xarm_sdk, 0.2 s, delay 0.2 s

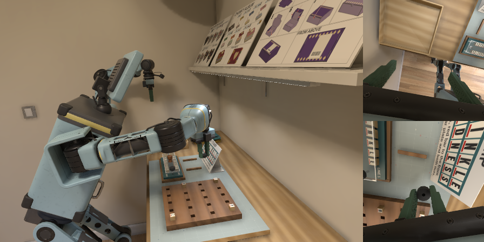R 566 -76 123, 0 -1 -100, 92 38 0, 26. L 358 394 352, 0 0 -100, 0 -100 0, 110. Base. Camera 326 -1093 554, 14 96 -24, 98 -16 -8
right.set_servo_cartesian([566.0, -76.2, 123.0, -179.8, 0.3, 112.4])
right.set_gripper_position(204)
left.set_servo_cartesian([358.0, 393.9, 351.6, -180.0, 0.0, 0.0])
left.set_gripper_position(850)
base.move(0.0, 0.0, 0.0)

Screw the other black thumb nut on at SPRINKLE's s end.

right.set_servo_cartesian([502.0, 5.0, 123.3, -179.9, 0.0, 128.4])
right.set_gripper_position(143)
left.set_servo_cartesian([357.9, 394.0, 351.9, -180.0, 0.0, 0.0])
base.move(0.0, -0.1, 0.0)
